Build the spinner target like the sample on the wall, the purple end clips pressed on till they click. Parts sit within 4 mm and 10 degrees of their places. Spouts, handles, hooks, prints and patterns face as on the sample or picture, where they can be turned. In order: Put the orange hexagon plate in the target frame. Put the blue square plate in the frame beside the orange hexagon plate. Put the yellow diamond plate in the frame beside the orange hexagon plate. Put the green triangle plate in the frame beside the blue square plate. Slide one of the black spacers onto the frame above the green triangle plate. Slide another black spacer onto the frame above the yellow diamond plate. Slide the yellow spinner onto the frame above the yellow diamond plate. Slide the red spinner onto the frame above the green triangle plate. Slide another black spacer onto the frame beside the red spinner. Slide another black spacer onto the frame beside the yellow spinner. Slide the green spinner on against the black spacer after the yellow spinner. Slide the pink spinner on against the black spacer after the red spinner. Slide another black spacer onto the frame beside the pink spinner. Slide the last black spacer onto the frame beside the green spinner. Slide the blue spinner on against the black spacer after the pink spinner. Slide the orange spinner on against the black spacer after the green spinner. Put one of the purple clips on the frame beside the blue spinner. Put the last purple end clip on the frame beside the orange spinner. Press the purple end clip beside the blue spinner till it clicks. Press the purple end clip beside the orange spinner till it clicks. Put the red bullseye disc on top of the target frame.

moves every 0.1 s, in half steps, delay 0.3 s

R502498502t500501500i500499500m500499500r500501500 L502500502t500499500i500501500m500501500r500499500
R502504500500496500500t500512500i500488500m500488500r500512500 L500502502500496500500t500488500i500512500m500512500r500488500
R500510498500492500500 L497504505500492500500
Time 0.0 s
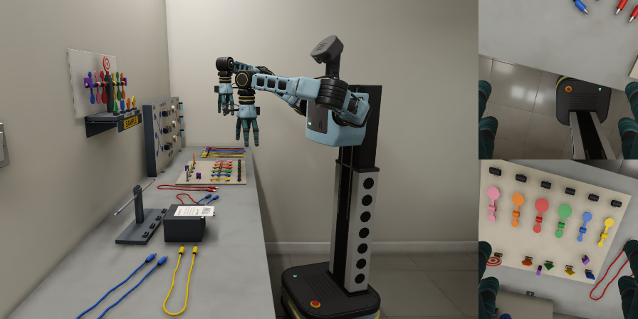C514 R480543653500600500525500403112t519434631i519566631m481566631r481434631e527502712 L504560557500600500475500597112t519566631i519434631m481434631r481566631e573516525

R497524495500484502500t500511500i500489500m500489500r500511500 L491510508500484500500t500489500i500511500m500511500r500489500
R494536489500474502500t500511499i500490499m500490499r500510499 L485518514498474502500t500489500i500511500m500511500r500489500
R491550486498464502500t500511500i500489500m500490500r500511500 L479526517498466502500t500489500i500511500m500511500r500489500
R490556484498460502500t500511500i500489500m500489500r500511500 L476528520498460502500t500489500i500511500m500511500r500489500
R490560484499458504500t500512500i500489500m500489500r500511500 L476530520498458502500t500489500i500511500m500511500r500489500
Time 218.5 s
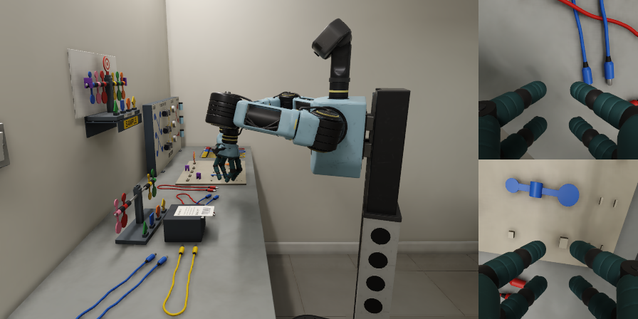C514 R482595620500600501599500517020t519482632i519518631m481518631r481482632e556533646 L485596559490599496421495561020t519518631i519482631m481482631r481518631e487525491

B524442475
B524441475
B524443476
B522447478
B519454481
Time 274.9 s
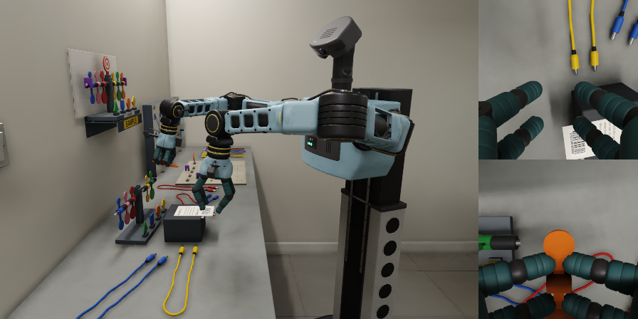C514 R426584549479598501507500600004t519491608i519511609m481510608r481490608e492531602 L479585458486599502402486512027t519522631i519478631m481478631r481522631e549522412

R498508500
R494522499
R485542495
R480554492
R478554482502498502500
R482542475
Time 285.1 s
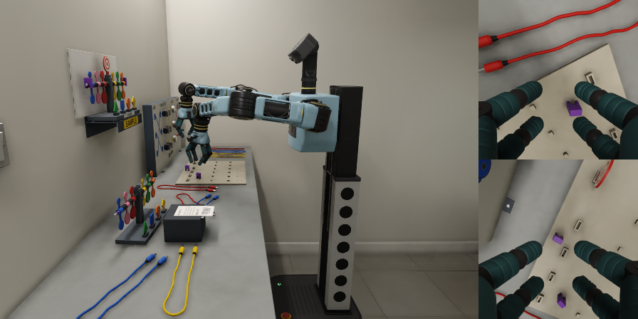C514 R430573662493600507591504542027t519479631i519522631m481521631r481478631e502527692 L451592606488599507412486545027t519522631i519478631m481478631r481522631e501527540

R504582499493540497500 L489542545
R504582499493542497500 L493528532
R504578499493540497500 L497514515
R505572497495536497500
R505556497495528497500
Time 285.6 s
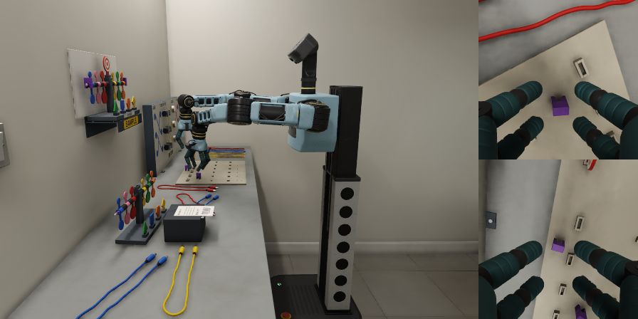C514 R430590662497600504599502514027t519479631i519522631m481521631r481478631e501535693 L447603617488599506412487545027t519522631i519478631m481478631r481522631e499534553

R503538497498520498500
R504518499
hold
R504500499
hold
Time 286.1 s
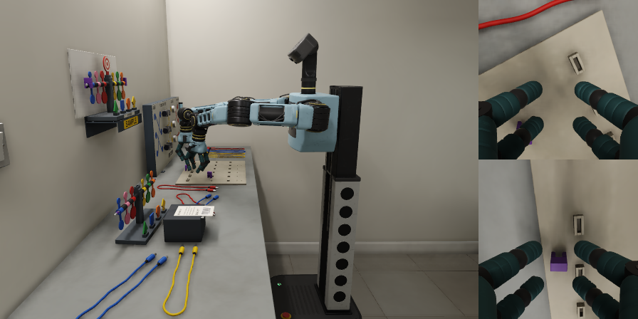C514 R430603662500600500600500491027t519479631i519522631m481521631r481478631e501541692 L447604618488599506412486545027t519522631i519478631m481478631r481522631e499535554

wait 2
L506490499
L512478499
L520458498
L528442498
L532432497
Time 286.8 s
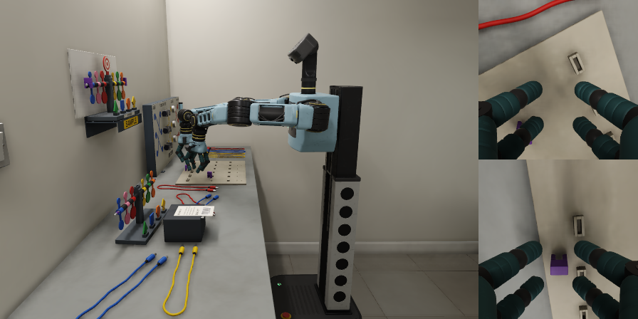C514 R430604662500600500600500491027t519479631i519522631m481521631r481478631e501541692 L447603619487599506412486545027t519522631i519478631m481478631r481522631e499534554

L533430499
L526442498
L518460498
L512478497
hold
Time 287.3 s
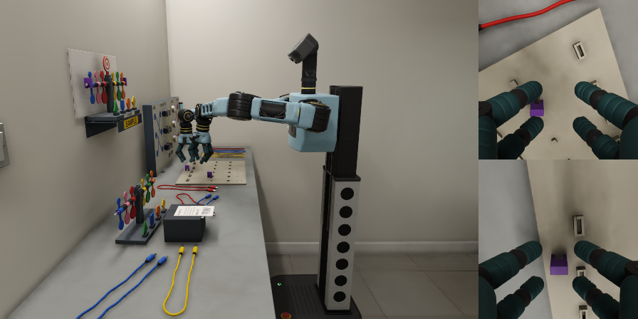C514 R430604662500600500600500491027t519479631i519522631m481521631r481478631e501541692 L453590619487599507412485545027t519522631i519478631m481478631r481522631e500526549

hold
hold
L504508501500502500500
L509520504
L514540509500504500500
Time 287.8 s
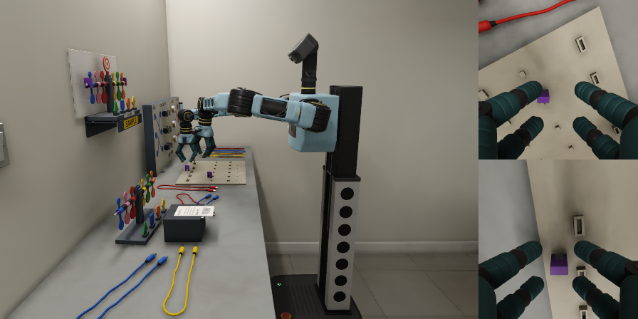C514 R430604662500600500600500491027t519479631i519522631m481521631r481478631e501541692 L454586618487599506412486545027t519522631i519478631m481478631r481522631e500525549

L519556512500506500500
L522568516500510500500
L522568516500510500500
L519554512
L514538507500504500500
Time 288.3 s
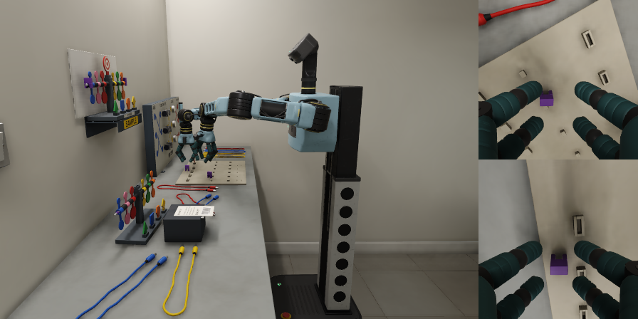C514 R430604662500600500600500491027t519479631i519522631m481521631r481478631e501541692 L457596621488599507413486548027t519522631i519478631m481478631r481522631e499529550

L509520502
hold
hold
hold
R503508497 L502508498502498500500
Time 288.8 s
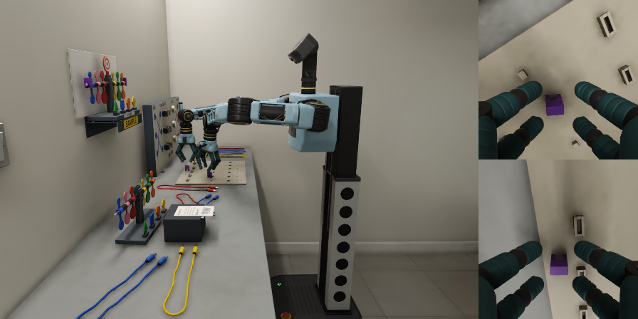C514 R430604662500600500600500491027t519479631i519522631m481521631r481478631e501541692 L459604623488599507415487551027t519522631i519478631m481478631r481522631e499533552

R503518497498500500500 L502518498500496500500
R503532497 L502532498500496500500
R503538497 L502538498500496500500
R503534497 L502534498
R503522497 L502522500
L504510499500500502500
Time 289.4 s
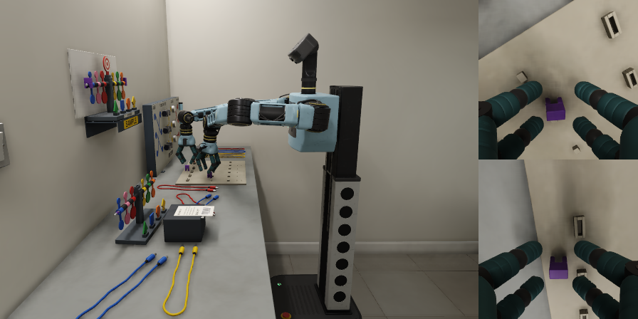C514 R430607662500600500600500491027t519479631i519522631m481521631r481478631e501543691 L459608623489599507414487549027t519522631i519478631m481478631r481522631e499535552

R504502499
hold
hold
hold
Lm500513499r500487499
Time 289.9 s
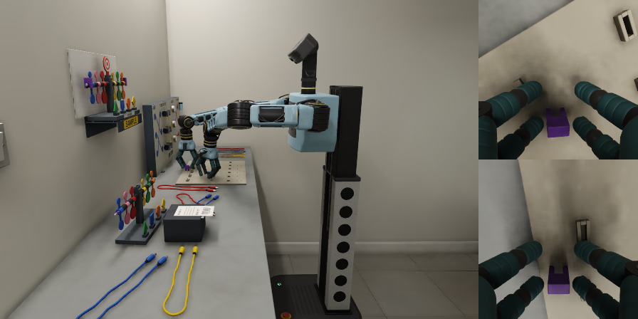C514 R430612661500600500600500491027t519479631i519522631m481521631r481478631e501545691 L459612623488599507414486549027t519522631i519478631m481478631r481522631e499537553

hold
Lm500513498r500487498
Lm500514497r500486497
L502500498m500515496r500485496
hold
Lr500485495
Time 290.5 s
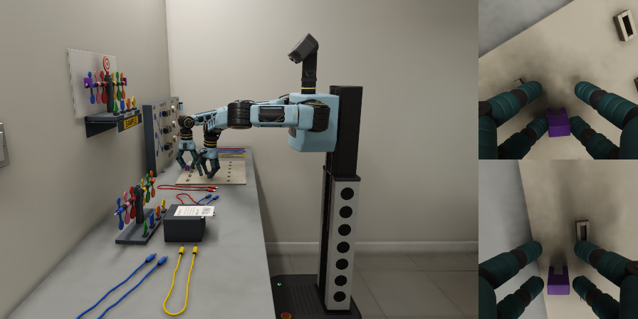C514 R430612661500600500600500491027t519479631i519522631m481521631r481478631e501545691 L459612623488599507414486549027t519522631i519478631m481484632r481516632e499536553

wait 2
Rm500488499r500513499
hold
Rm500488499r500513499
Rm500487498r500514497
Rm500486497r500515496
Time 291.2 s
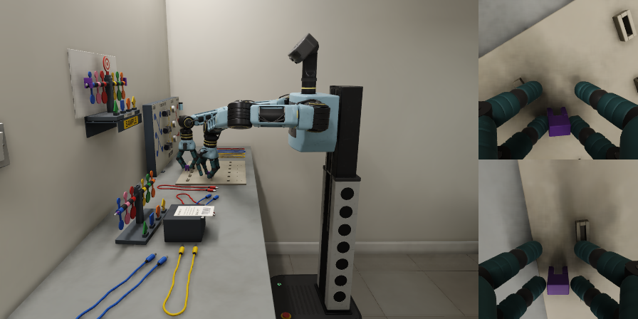C514 R430612661500600500600500491027t519479631i519522631m481516631r481484631e501545691 L459612623488599507414486549027t519522631i519478631m481485633r481516633e499536553

Rm500486496
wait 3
R502498500 L502498498
R502492500 L502492498
R502480502 L501478496
R505464505 L501462487500498500500
R510448520500506500500 L503454465500494500500
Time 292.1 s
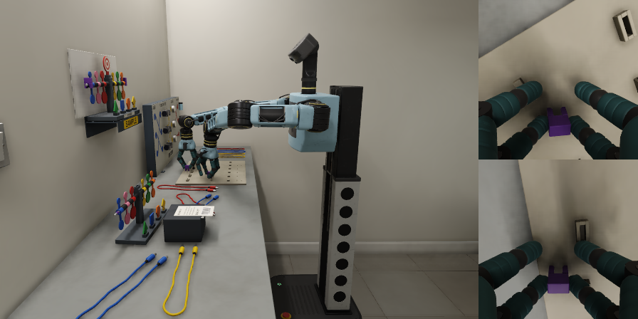C514 R430611661500600499600500491027t519479631i519522631m481516633r481485633e501544691 L459611623488599507414486549027t519522631i519478631m481485633r481516633e499536553

R517438539500512500500 L503454438500488500500
R522436565500520500500 L503460409500484500500e510468422
R526436582500524500500 L502466387500480500500e517466408
R530436592500526500500 L502470377500478498500e526472400
R531436596500528500500 L502472375500478498500
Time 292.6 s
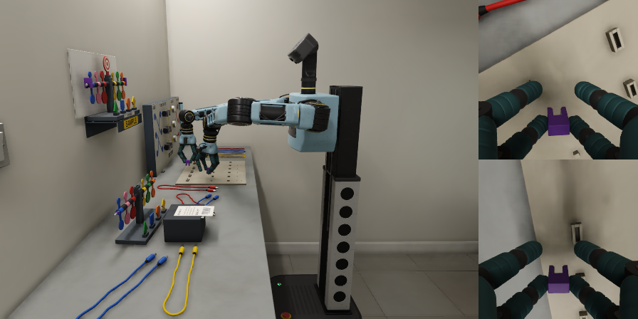C514 R432602666500600499599500486027t519479631i519522631m481516633r481485633e503540698 L459603616487599507412486545027t519522631i519478631m481484633r481516633e500531543

R531436598500528500500 L501472373500478498500
R531438598500528498500 L501472373500478498500
R532438600500528498500 L503474372500478498500
R531438598502528500500 L501474373498478498500
R528442592502528500500 L501474371498476498500
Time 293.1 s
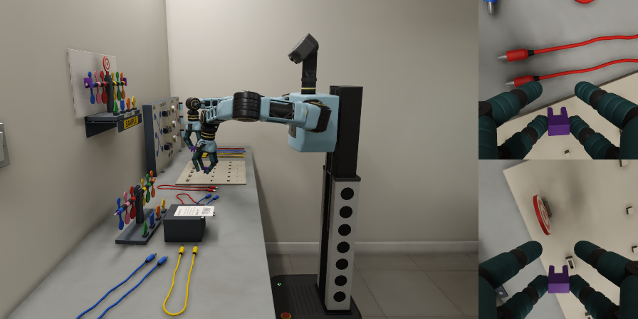C514 R437588687499600499594501466027t519479631i519522631m481516633r481485633e512534713 L459597589486599505406485530027t519522631i519478631m481484633r481516633e508526520

R526446584502524500500 L501472371498476498500
R522458565500518500500 L503472372500478500500e560498436
R516470544500512500500 L501474373500478500500
R509484523500508500500 L501474373498478500500
L501474373498476498500
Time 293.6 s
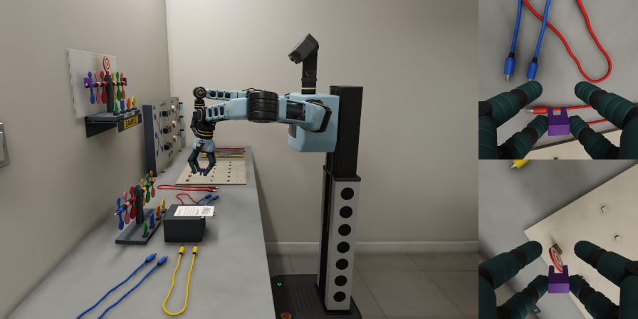C514 R443575708499600499585500448027t519479631i519522631m481516633r481485633e520531720 L460591561486599503402486513027t519522631i519478631m481484633r481516633e521525503

R502498502 L501472373498478498500
L501472373500478498500
L501472373500478500500
L501472373498476500500
L501474373498476500500
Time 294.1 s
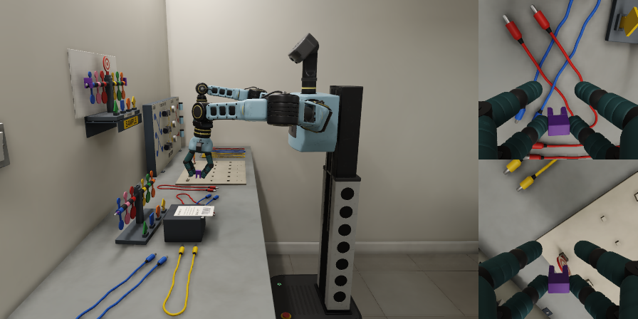C514 R444573712499600499583500444027t519479631i519522631m481516633r481485633e520530721 L460585534486599500401486496027t519522631i519478631m481484633r481516633e534527492

L501472373498476498500e528502488
L502472375498478498500e521498491
L502472375498478500500e513496495
L502472375498478500500
L502472375498478500500
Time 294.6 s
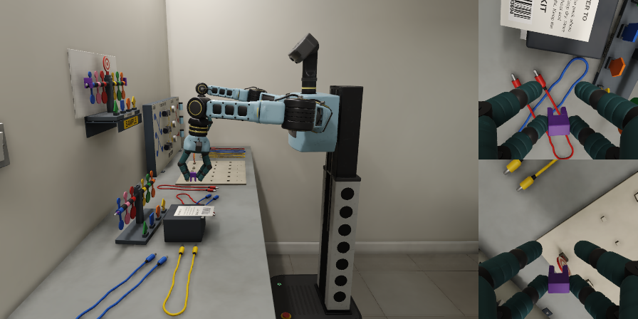C514 R444573712499600499583500444027t519479631i519522631m481516633r481485633e520530721 L460579506487599499403487479027t519522631i519478631m481484633r481516633e542529488

L503472379498478500500
L502476387498478500500
L501480412498484500500
L501486438498488498500
L501490467
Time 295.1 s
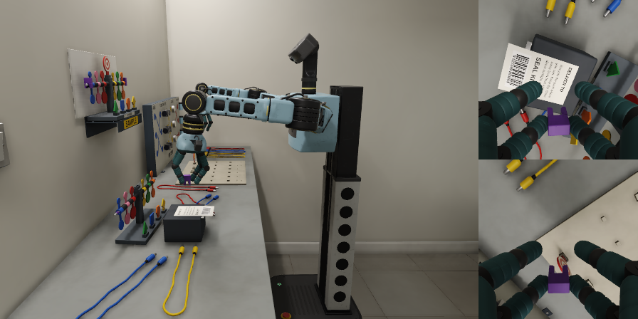C514 R444572712499600499583500444027t519479631i519522631m481516633r481485633e520530721 L460573478487599497408487463027t519522631i519478631m481484633r481516633e543528488

hold
hold
hold
hold
hold
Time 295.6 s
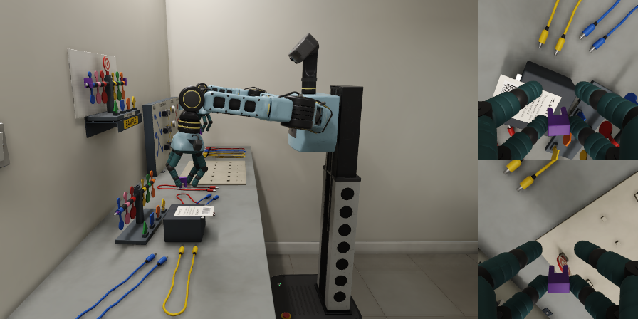C514 R444573712499600499583500444027t519479631i519522631m481516633r481485633e520530721 L460571467488599495411487457027t519522631i519478631m481484633r481516633e540527489

hold
L503498503
hold
L503498503
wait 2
B499502498
B497509493
B494518485
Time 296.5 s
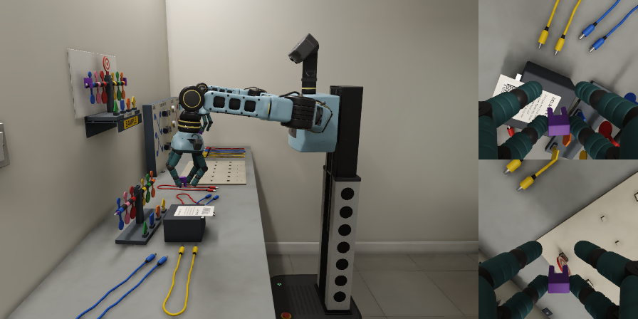C514 R444573712499600499583500444027t519479631i519522631m481516633r481485633e520530721 L460571468488599495411487457027t519522631i519478631m481484633r481516633e540527489

B491528477
B488536470
B486544464
B484551458
B483557453
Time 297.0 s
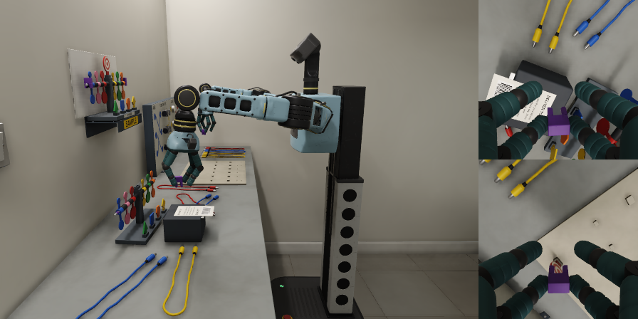C514 R453573711499600499579500439027t519479631i519522631m481516633r481485633e532530713 L456570466488599495408487462027t519522631i519478631m481484633r481516633e537527481

R502498498 B482560450
B481563448
B480565446
L502500500 B481565446
B481562448
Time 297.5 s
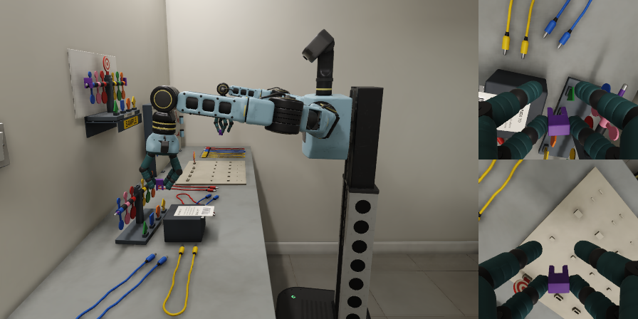C514 R480573702499600499568500427027t519479631i519522631m481516633r481485633e559530690 L441571460487599498403487478027t519522631i519478631m481484633r481516633e523527461

B482559451
B483555455
B485549460
B487541465
B489533472
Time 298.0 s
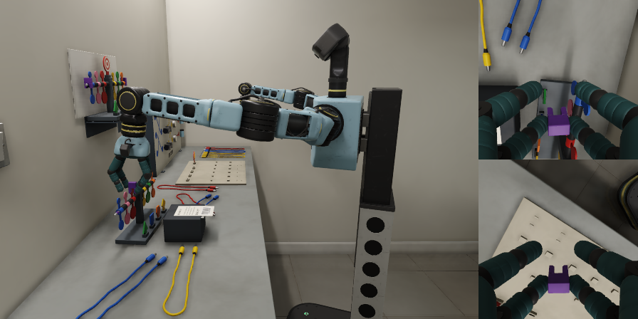C514 R509572686499600500552501415027t519479631i519522631m481516633r481485633e583530660 L424571456487599500401487497027t519522631i519478631m481484633r481516633e504527442

B492525479
B495516487
hold
hold
hold
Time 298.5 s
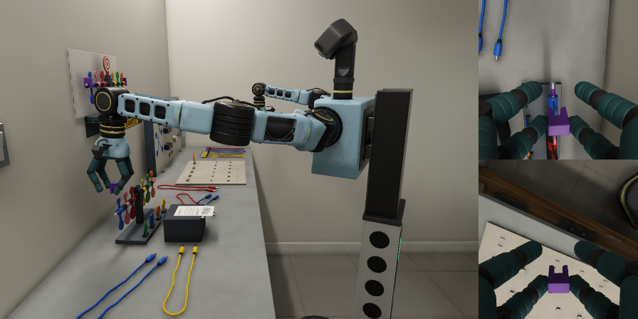C514 R523572675499600500543501410027t519479631i519522631m481516633r481485633e593530643 L413571456487599502401487508027t519522631i519478631m481484633r481516633e493527434

L504498501500500502500
hold
hold
L502498498
hold
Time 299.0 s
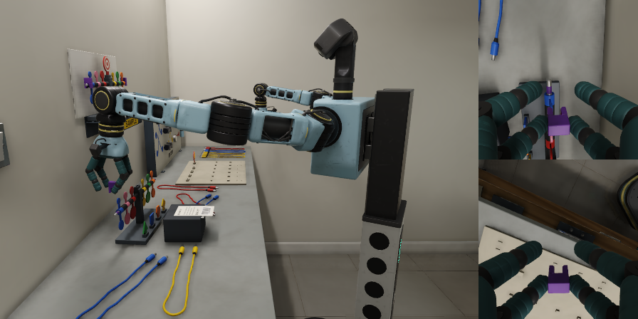C514 R524573675499600500543500409027t519479631i519522631m481516633r481485633e593530643 L413571456487599502401487508027t519522631i519478631m481484633r481516633e493527433

hold
hold
hold
hold
L503504495500502498500
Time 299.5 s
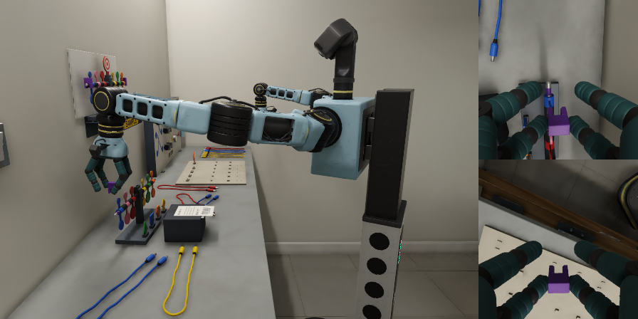C514 R523572675499600500543500409027t519479631i519522631m481516633r481485633e593530643 L413571456487599502401487508027t519522631i519478631m481484633r481516633e493527433

L505514493499504496500
L506528490499504496500
L507540492501504496500
L508548498
L507550505500502498500
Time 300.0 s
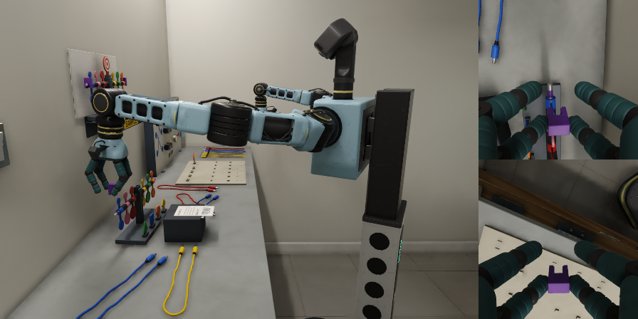C514 R523572675499600500543500409027t519479631i519522631m481516633r481485633e593530643 L413573455488599502401488510027t519522631i519478631m481484633r481516633e493528433

L504540509
L504528507
L503514505
hold
hold
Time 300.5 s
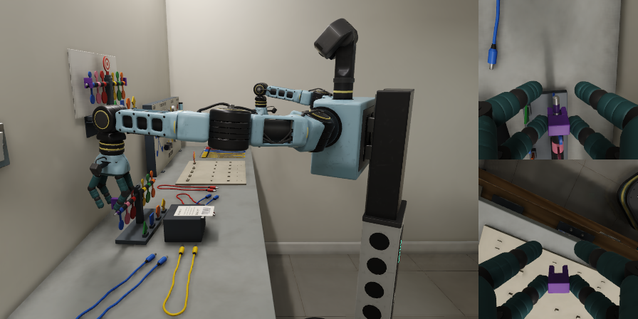C514 R523572675499600500543500409027t519479631i519522631m481516633r481485633e593530643 L414583456490599502401490511027t519522631i519478631m481484633r481516633e493531433

hold
L502498500502498502500
L502500500504494501500
L504506499506492501500
L504510499506492501500
L504514499
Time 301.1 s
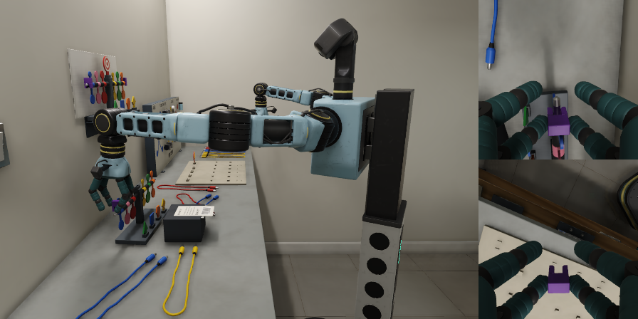C514 R523572675499600500543500409027t519479631i519522631m481516633r481485633e593530643 L414584456490599502401489511027t519522631i519478631m481484633r481516633e493531432

L502516500
L502514500
L502510500
hold
hold
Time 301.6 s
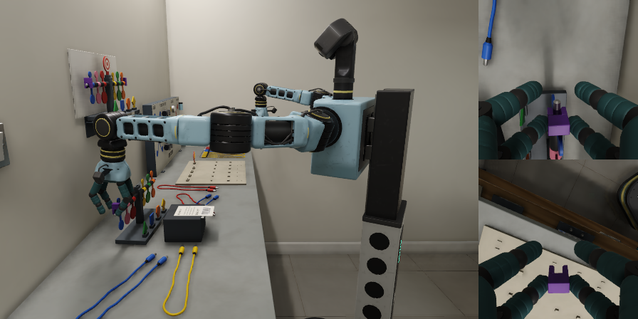C514 R523572675499600500543500409027t519479631i519522631m481516633r481485633e593530643 L414587456489599505401489506027t519522631i519478631m481484633r481516633e494532432

L503500497
hold
hold
Lm500508498r500493498
Lm500499500r500499500
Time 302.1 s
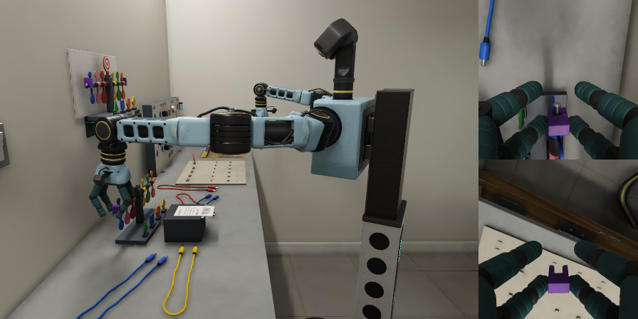C514 R524572675499600500543500409027t519479631i519522631m481516633r481485633e593530643 L414588456489599505401489506027t519522631i519478631m481484633r481516633e494532432

Lt500502500i500498500m500498500r500502500
Lt500505500i500495500m500496499r500504499
Lt500508500i500492500m500487498r500513498
Lt500504500i500496500m500488498
L502498502t500501500m500492499r500508499
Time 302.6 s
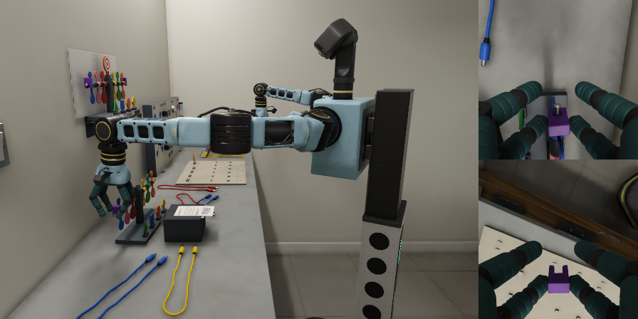C514 R523572675499600500543500409027t519479631i519522631m481516633r481485633e593530643 L414588456489599505401489506031t519524631i519477631m481482633r481518633e494532431

Lm500498499r500502499
hold
Lr500499500
L502502500m500501500r500499500
L502506498
